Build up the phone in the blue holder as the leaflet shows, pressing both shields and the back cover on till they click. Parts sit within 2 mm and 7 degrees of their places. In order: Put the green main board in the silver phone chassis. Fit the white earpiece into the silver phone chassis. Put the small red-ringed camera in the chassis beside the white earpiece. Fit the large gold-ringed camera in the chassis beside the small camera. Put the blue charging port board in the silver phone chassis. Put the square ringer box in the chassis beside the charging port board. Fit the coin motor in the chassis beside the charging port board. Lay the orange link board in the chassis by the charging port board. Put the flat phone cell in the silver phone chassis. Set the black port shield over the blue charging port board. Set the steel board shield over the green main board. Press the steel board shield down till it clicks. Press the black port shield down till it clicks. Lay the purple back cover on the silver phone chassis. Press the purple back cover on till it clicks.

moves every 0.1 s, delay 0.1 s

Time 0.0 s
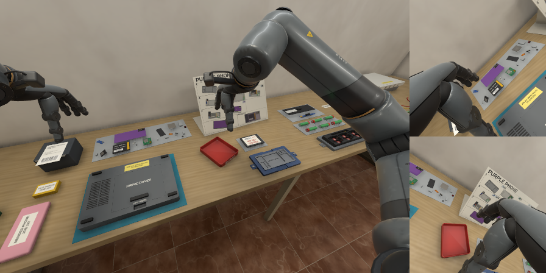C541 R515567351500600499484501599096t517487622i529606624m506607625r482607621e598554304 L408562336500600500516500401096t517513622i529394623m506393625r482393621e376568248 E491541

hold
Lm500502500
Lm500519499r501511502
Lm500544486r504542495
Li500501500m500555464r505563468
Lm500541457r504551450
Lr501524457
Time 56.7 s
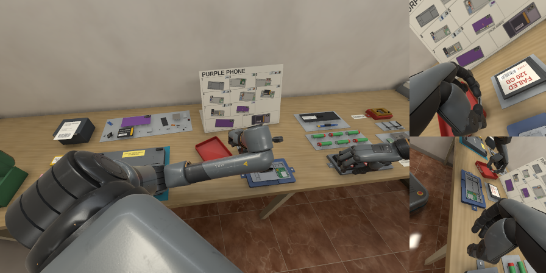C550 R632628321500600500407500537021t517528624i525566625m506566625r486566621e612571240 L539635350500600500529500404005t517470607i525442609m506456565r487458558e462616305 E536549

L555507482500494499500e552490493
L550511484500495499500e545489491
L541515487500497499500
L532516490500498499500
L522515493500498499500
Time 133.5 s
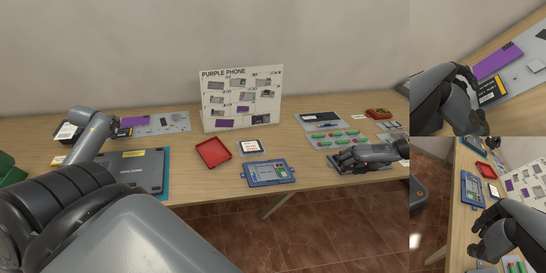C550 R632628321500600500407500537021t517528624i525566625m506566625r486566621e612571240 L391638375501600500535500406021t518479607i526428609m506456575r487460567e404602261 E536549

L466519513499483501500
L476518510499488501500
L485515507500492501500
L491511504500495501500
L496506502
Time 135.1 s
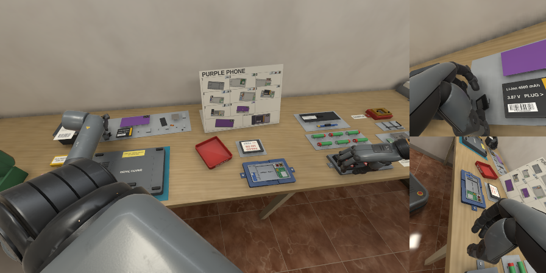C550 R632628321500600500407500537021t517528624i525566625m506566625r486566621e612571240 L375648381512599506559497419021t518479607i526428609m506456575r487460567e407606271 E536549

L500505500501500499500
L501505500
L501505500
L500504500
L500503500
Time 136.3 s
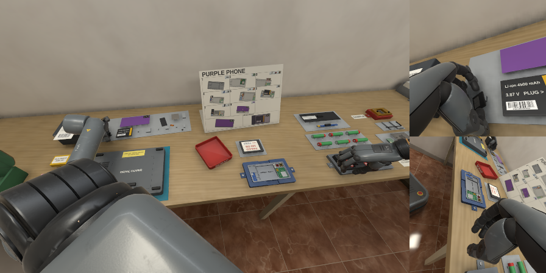C550 R632628321500600500407500537021t517528624i525566625m506566625r486566621e612571240 L375651381514599507559498419018t518478607i526430609m506456575r487460567e409607271 E536549

Li500505500
Lt500499500i500505500
Lt500498500i500505500
Lt500501500i500501500m500500499
Lt500498499i500502499m500500497r500499498
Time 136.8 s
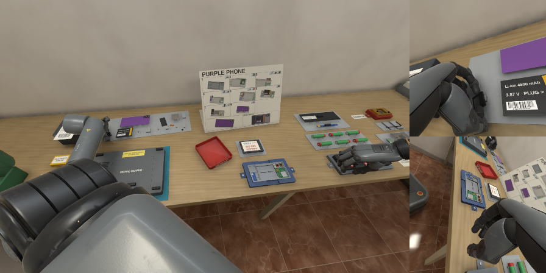C550 R632628321500600500407500537021t517528624i525566625m506566625r486566621e612571240 L375651381514599507559498419012t517474608i525436609m506456575r487460567e409607271 E536549

Li500502498r500500497
Lt501496499i500504498m500500497r500500497
Lm500500497r500500497
Lm500500497r500500497
Lt500497499m500500497r500500497
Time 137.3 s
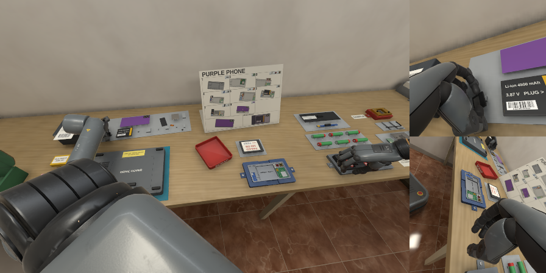C550 R632628321500600500407500537021t517528624i525566625m506566625r486566621e612571240 L375651381514599507559498419011t517474608i526436609m506456571r487460563e409607271 E536549

Lm500500497r500500497
hold
L500499500m500500497r500499498
L500496500
L500492500
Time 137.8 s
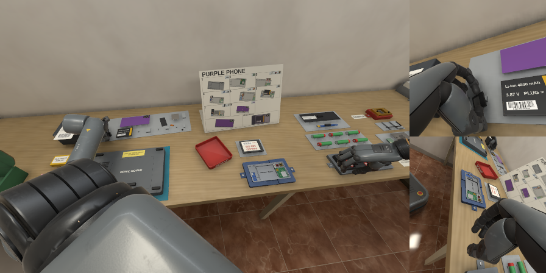C550 R632628321500600500407500537021t517528624i525566625m506566625r486566621e612571240 L375651381514599507559497419011t517473608i525436609m506456566r487459559e408607271 E536549

L501489500
L509486497
L518483495499501501500
L528481492
L537481490499502501500
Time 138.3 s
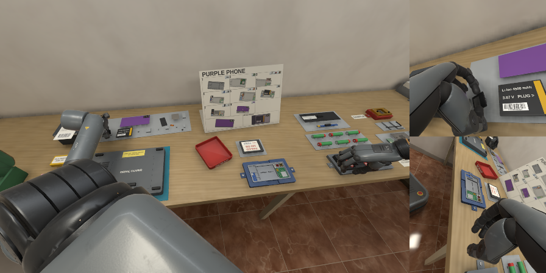C550 R632628321500600500407500537021t517528624i525566625m506566625r486566621e612571240 L380643379513599506558498419011t517473608i525436609m506456565r487459559e409607267 E536549

L548483487498503501500e504504486
L555487485498503502500e506505487
L558492484498503502500e509507489
L560497484498503502500e511508492
L560499484498503502500e512508495
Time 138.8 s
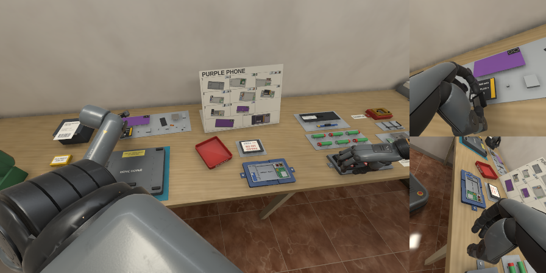C550 R632628321500600500407500537021t517528624i525566625m506566625r486566621e612571240 L405636373510599504555498416011t517473608i525436609m506456565r487459559e412609261 E536549

L559500485498503502500e511507498
L561500485497504503500
L560500484497504503500
L559500484498504502500
L559500484498504502500t502497498i500504499m500499500r500499499
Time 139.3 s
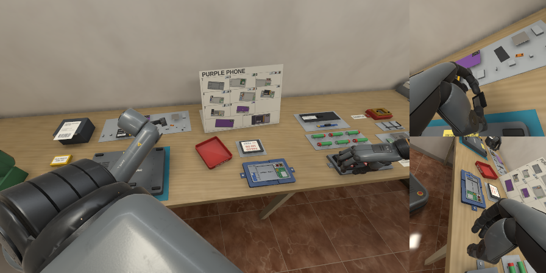C550 R632628321500600500407500537021t517528624i525566625m506566625r486566621e612571240 L438636364504600499550498413011t517473608i525436609m506456565r487459559e418614261 E536549

L560500484497504503500e514509518
L559500485497504503500e517509522
L559500485498504503500e522510523
L559501484498504503500e527510523
L559500484498504503500e531510524
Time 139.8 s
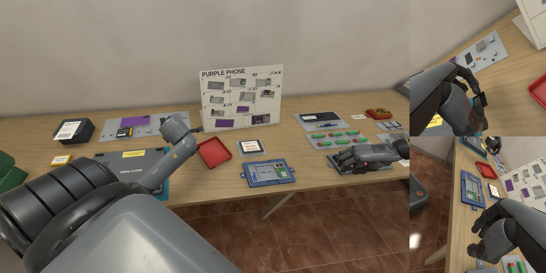C550 R632628321500600500407500537021t517528624i525566625m506566625r486566621e612571240 L471636355497600496543498410011t518473608i526436609m506455565r487458558e428619270 E536549

L560500484497504503500e536509524
L560500484497503503500e540507522
L559500485498503503500e545506514
L559500485498504502500e555507501
L559500484498503502500e560505490
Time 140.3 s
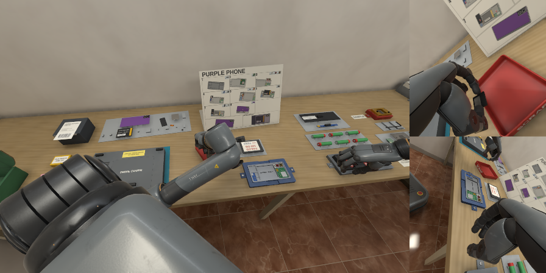C550 R632628321500600500407500537021t517528624i525566625m506566625r486566621e612571240 L507636345489599493537497407011t518473608i526436609m506455565r487458558e455625281 E536549

L560501483499503502500e558499489
L559504484499503502500e550494493
L554509486499503502500e539492500
L547512487499503502500e529492506
L537515489e519493510
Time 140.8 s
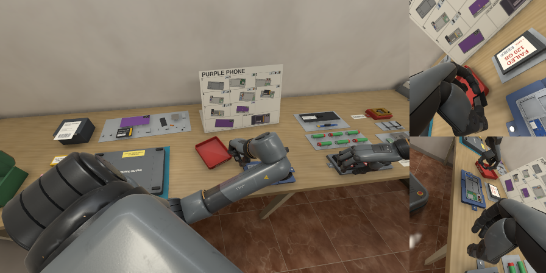C550 R632628321500600500407500537021t517528624i525566625m506566625r486566621e612571240 L536638338484598491532497405011t518473608i526436609m506455565r487458558e477623279 E536549

L528515493500501500500e511494512
L519513495500501500500e506495510
L511510497e503497507
L505508499e500499506
L501505500e498500506
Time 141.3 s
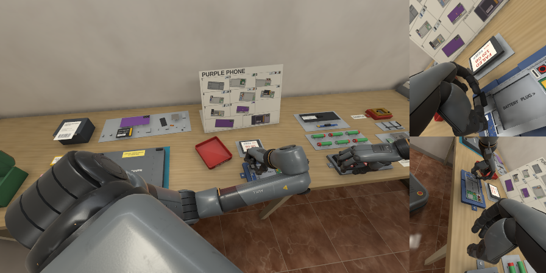C550 R632628321500600500407500537021t517528624i525566625m506566625r486566621e612571240 L550646334482598491530497405011t518473608i526436609m506455565r487458558e484619284 E536549

hold
hold
hold
hold
L499501500503501498500
L498502499506502496500
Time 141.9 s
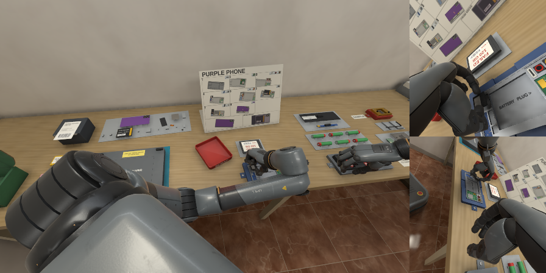C550 R632628321500600500407500537021t517528624i525566625m506566625r486566621e612571240 L551647334483598492530497405011t518473608i526436609m506455565r487458558e482620285 E536549

L498502498507503496500
L498502498506503496500
L499502499504501497500
L500503499
L501502500
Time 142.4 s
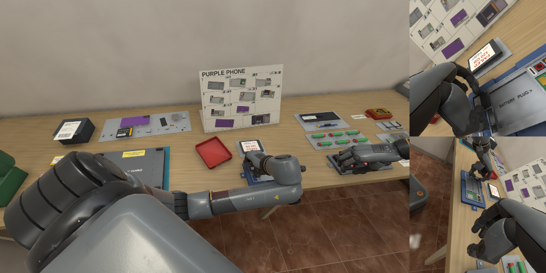C550 R632628321500600500407500537021t517528624i525566625m506566625r486566621e612571240 L550648334489599502526505404011t518473608i526436609m506455565r487458558e477622284 E536549

hold
L500501500
hold
hold
L500501500t500498499
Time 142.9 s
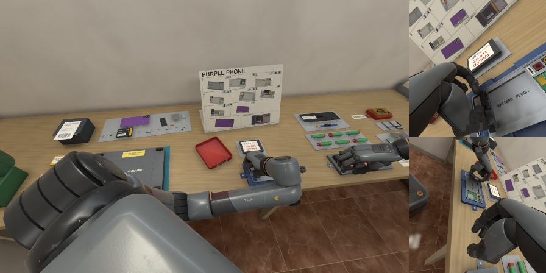C550 R632628321500600500407500537021t517528624i525566625m506566625r486566621e612571240 L550649334489599502527505404011t518473608i526436609m506455565r487458558e477622284 E536549

hold
L500501500
L499501500
L499501500
L500501500
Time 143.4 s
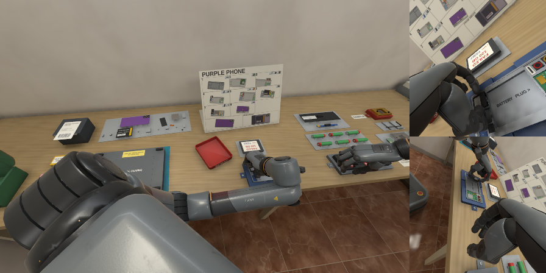C550 R632628321500600500407500537021t517528624i525566625m506566625r486566621e612571240 L550650334489599502527505404011t518473608i526436609m506455565r487458558e477622284 E536549

hold
L500501499
hold
L500500500
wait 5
Lt500498499i500504498
Lt500499500i500501500
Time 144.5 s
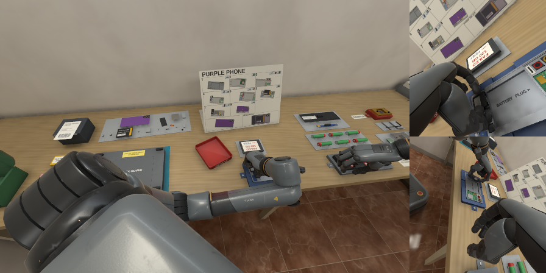C550 R632628321500600500407500537021t517528624i525566625m506566625r486566621e612571240 L550650334489599502527505404011t518473608i525436609m506455565r487458558e477622284 E536549

Lt500501500i500499500
Lt500502500i500498500
Lt500503500i500497500
Lt500503500i500497500
Li500496500
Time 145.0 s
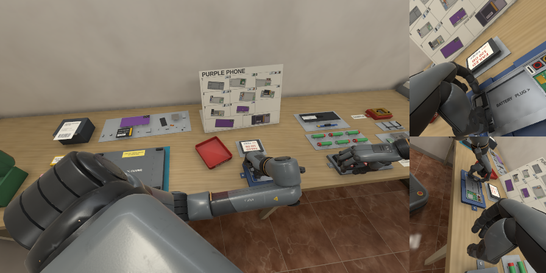C550 R632628321500600500407500537021t517528624i525566625m506566625r486566621e612571240 L550650334489599502527505404014t517476608i526434609m506455565r487458558e477622284 E536549

hold
hold
L500498500i500498501
L500495500
L500492500i500499500m500501503r500501503
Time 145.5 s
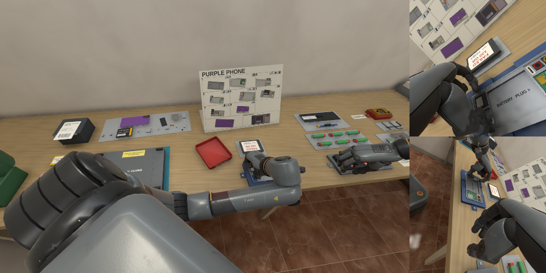C550 R632628321500600500407500537021t517528624i525566625m506566625r486566621e612571240 L550649334489599502527505404018t517477608i526430609m506455565r487458558e477622284 E536549

L500492500i500501500m500500505r500501505
L500495500i500501499m500500506r500502506
L500498500m500500506r500501505
Lr500501504
hold
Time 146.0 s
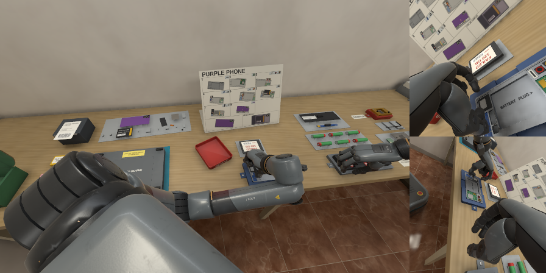C550 R632628321500600500407500537021t517528624i525566625m506566625r486566621e612571240 L550646334489599502527505404017t517477608i526431609m506456573r487460564e478622284 E536549

L499499500t500497500i500503500m500500501r500500502
L495495503t500495500i500505500m500500501
L490491507
L483487512500499500500t500497500
L477485517500498499500t500498500i500501500
L469486523500497499500t500501499i500502499r500500499
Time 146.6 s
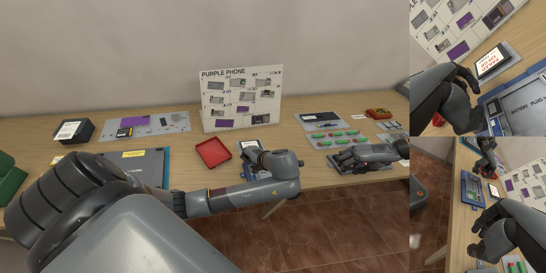C550 R632628321500600500407500537021t517528624i525566625m506566625r486566621e612571240 L545642338489599502528505404010t517472608i526436609m506456575r487460567e474622286 E536549

L462488527500497499500t500499499i500504499m500500497r500500497
L457492531500496499500t500501500i500500501m500501500r500499500e473501509
L454496533500495499500t500498500i500501500m500500499r500499500e471500508
L454498534500495498500t500499501i500498501m500500502r500500502e472500505
L454499533500496498500t500499500e474499503
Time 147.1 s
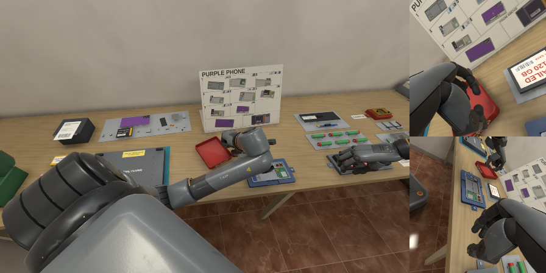C550 R632628321500600500407500537021t517528624i525566625m506566625r486566621e612571240 L525637352492600501534504406008t517472607i525438609m506457574r487459566e463623289 E536549

L454500533500495498500e475498504
L454500533500495498500
L454500533500495499500
L454500534500495499500
L455503533501496499500
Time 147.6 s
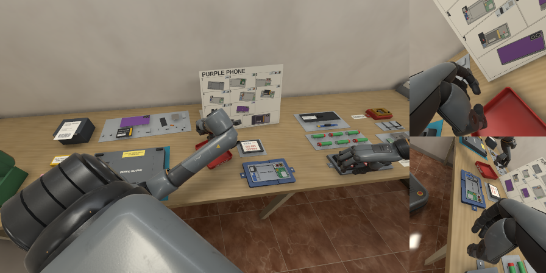C550 R632628321500600500407500537021t517528624i525566625m506566625r486566621e612571240 L499637370496600499542501409008t518471607i525436609m506456575r487460567e449622291 E536549

L456506532501496499500e481494505
L459510530501496499500e482494505
L464513527501496499500
L471516521500497499500
L478516515
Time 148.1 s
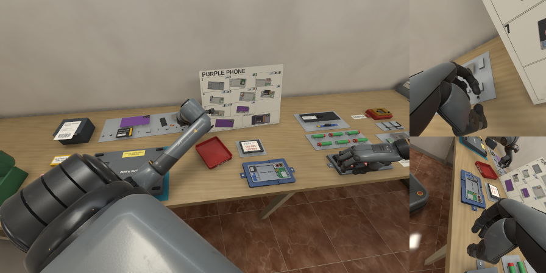C550 R632628321500600500407500537021t517528624i525566625m506566625r486566621e612571240 L476641387499600500549500413008t518471607i525436609m506456575r487460567e441619293 E536549

L485512510501499500500
L491509506
L496505503
hold
hold
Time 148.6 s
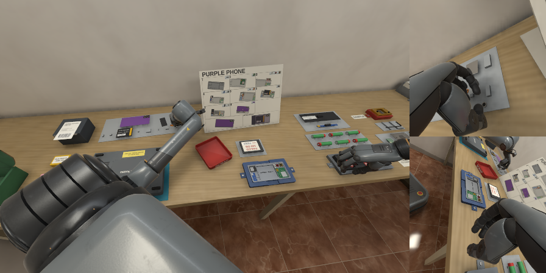C550 R632628321500600500407500537021t517528624i525566625m506566625r486566621e612571240 L468647393499600500551500414008t518471607i525436609m506456575r487460567e439618293 E536549

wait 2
L500501499
L499505499500500499500
L499510499500499499500
L499510499
L500508499
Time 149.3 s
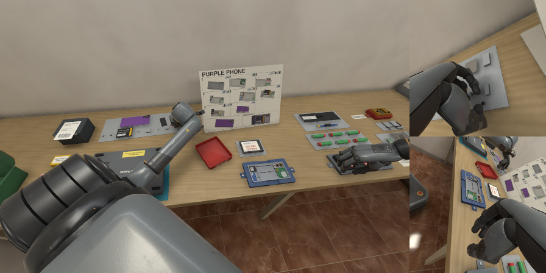C550 R632628321500600500407500537021t517528624i525566625m506566625r486566621e612571240 L468650392500600500552500414008t518471607i525436609m506456575r487460567e439619292 E536549

L500506500
L500505500
L500503500
L500503500
hold
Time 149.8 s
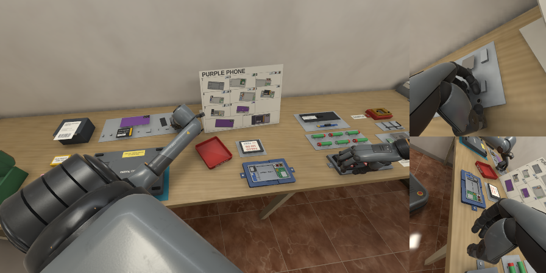C550 R632628321500600500407500537021t517528624i525566625m506566625r486566621e612571240 L468653393500600500552500414008t518471607i525436609m506456575r487460567e439619292 E536549

L500502500t500498500i500503500
Lt500496500i500505500
hold
L500501499i500505500
Lt500498500i500505500
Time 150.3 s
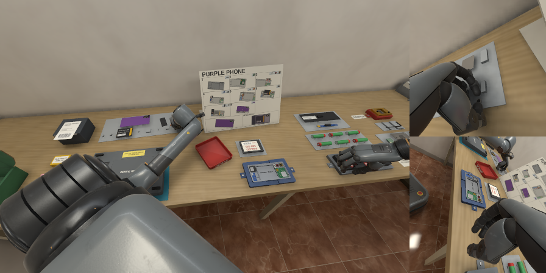C550 R632628321500600500407500537021t517528624i525566625m506566625r486566621e612571240 L468653393500600500552500414003t518467607i525440609m506456575r487460567e439619292 E536549

Li500505500
Lt500497500i500505500
L499502500t500497500i500505500
Lt500501500i500501500
Lt500498499i500502498m500500498r500500498
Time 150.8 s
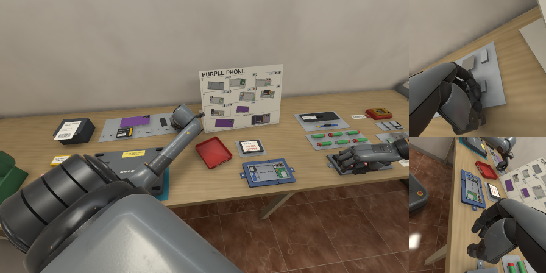C550 R632628321500600500407500537021t517528624i525566625m506566625r486566621e612571240 L468652393500600500552500414000t517466608i525445609m506456575r487460567e439619292 E536549

L500502500t500497498i500503497m500500497r500500497
Lt501496499i500504498
Lt501496499m500500497r500500497
Lm500500497r500500497
Lm500500497r500500497
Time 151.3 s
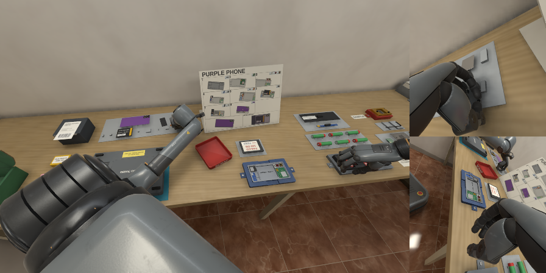C550 R632628321500600500407500537021t517528624i525566625m506566625r486566621e612571240 L468653393500600500552500414000t517466607i525445609m506456571r487460563e439619292 E536549

L500500500
L500498500m500500497r500500497
L499495500
L499492500
L501490499m500499498r500499499
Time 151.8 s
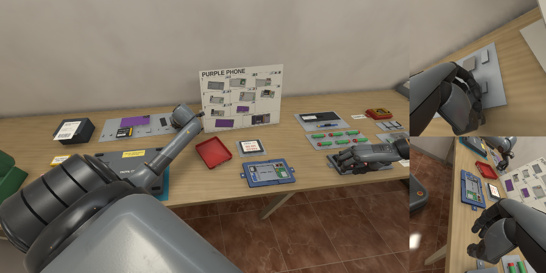C550 R632628321500600500407500537021t517528624i525566625m506566625r486566621e612571240 L468651392500600500552500414000t517466607i525446609m506456567r487460559e439619292 E536549

L507486494500502500500
L514483488500504500500
L522481482500506500500
L528479477500508500500
L536481470500511500500
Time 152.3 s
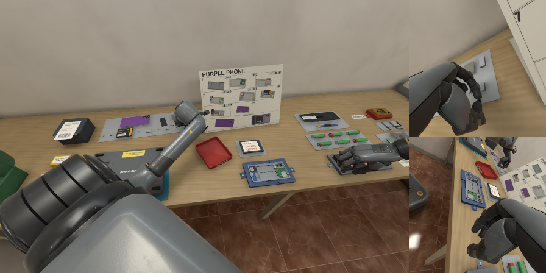C550 R632628321500600500407500537021t517528624i525566625m506566625r486566621e612571240 L476642386500600500545500411000t517466607i525446609m506455565r487459558e439619291 E536549

L542485465500513500500e503503493
L544490463499514500500e503503493
L545495463499515500500e505503492
L546498463499516500500e506504492
L546499462500517500500e507504494
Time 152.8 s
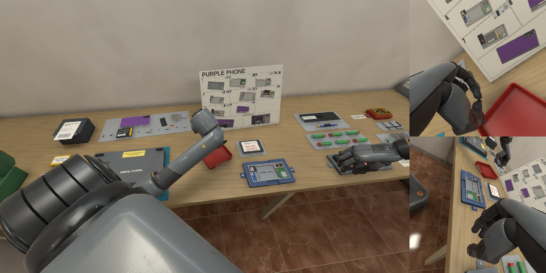C550 R632628321500600500407500537021t517528624i525566625m506566625r486566621e612571240 L500637367500600500521500402000t517466607i525446609m506455565r487459558e442622286 E536549

L546500462500517499500e508503496
L546500462499517499500
L546500463499517500500
L547500463500516500500
L546502463500515499500
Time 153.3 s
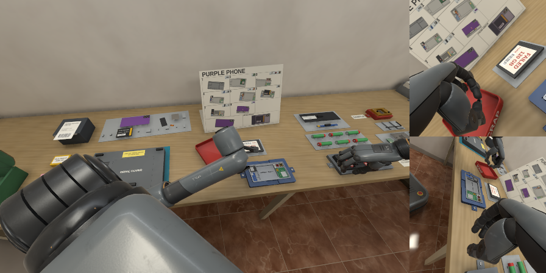C550 R632628321500600500407500537021t517528624i525566625m506566625r486566621e612571240 L528636344499600500486500401000t517466607i525446609m506455565r487459558e449623284 E536549

L544505463499515499500e516501502
L541510466499513500500
L536513471500511499500
L529516476500508499500
L522516482499506500500
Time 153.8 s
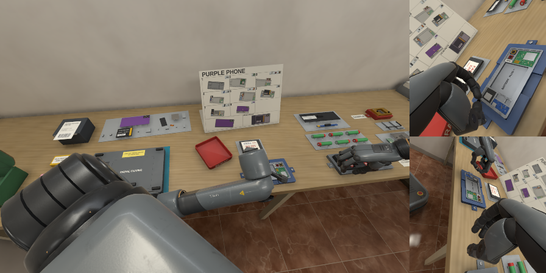C550 R632628321500600500407500537021t517528624i525566625m506566625r486566621e612571240 L548641328500600500465500406000t517466607i525446609m506455565r487459558e456624284 E536549

L515513488499504500500
L509510492500502499500
L504507496500501499500
L501505499
hold
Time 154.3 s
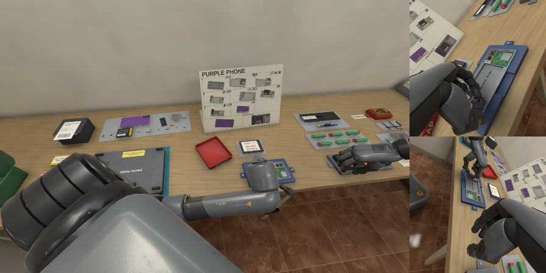C550 R632628321500600500407500537021t517528624i525566625m506566625r486566621e612571240 L554647323500600500460500408000t517466607i525446609m506455565r487459558e459624283 E536549

hold
hold
L500501501
L501503502
L501504502
L501503501
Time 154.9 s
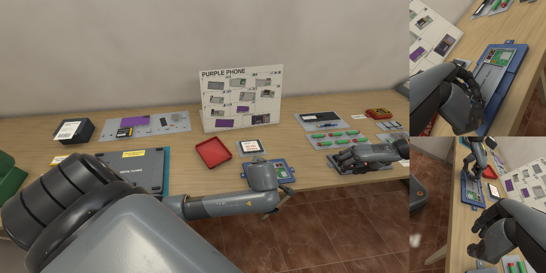C550 R632628321500600500407500537021t517528624i525566625m506566625r486566621e612571240 L554649324500600500460500408000t517466607i525446609m506455565r487459558e459624283 E536549

L500502500
hold
L500501500
L500501500
L500501500
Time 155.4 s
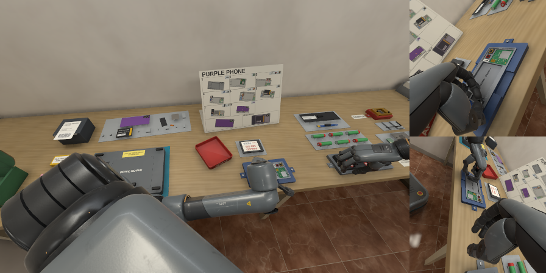C550 R632628321500600500407500537021t517528624i525566625m506566625r486566621e612571240 L555650324500600500460500408000t517466607i525446609m506455565r487459558e459624283 E536549

hold
L500501500
hold
L500501499
hold
L500501500
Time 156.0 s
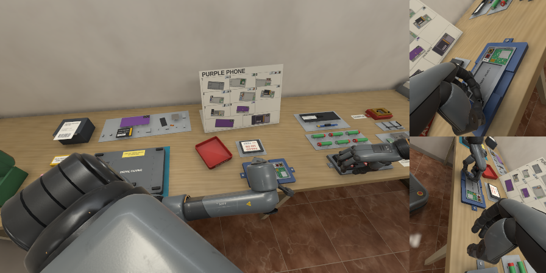C550 R632628321500600500407500537021t517528624i525566625m506566625r486566621e612571240 L555650324500600500460500408000t517466607i525446609m506455565r487459558e459624283 E536549

L500502500
L500500500
hold
hold
hold
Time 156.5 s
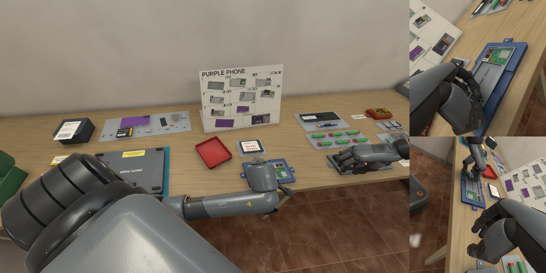C550 R632628321500600500407500537021t517528624i525566625m506566625r486566621e612571240 L555650324500600500460500408000t517466607i525446609m506455565r487459558e459624283 E536549

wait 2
Lt501497499i500503498r500499500
Lt501499499i500501499
Lt500501500i500499500r500501500
Lr500501500
Lt500502500i500498500
L499500500t500503500i500497500
